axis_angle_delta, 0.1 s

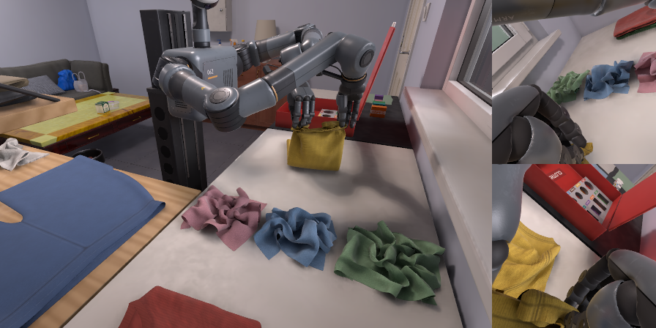R 601 -44 922, 6 -15 -99, -9 98 -15, 0, tips 16 44 121, 24 57 124, 6 57 124, -13 53 121. L 472 -102 920, 4 -15 -99, -69 71 -14, 0, tips 16 -46 121, 24 -57 125, 6 -58 123, -13 -53 121. Base. Camera 726 -876 1199, -43 77 -47, 87 49 0

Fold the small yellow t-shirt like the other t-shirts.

right position: -0.7 1.7 0.5; rotation: -0.96 -0.28 0.03 0.7; thumb: 0.6 2.6 -1.5; index: -0.2 -1.9 -0.8; middle: 0.0 -0.9 -0.4; ring: 0.0 0.0 0.0
left position: -0.6 1.6 0.5; rotation: -1.00 0.05 0.00 0.5; thumb: 0.5 -2.7 -1.5; index: -0.2 2.1 -0.9; middle: 0.0 0.9 -0.4; ring: 0.0 0.0 0.0
base: 0.0 0.0 0.0
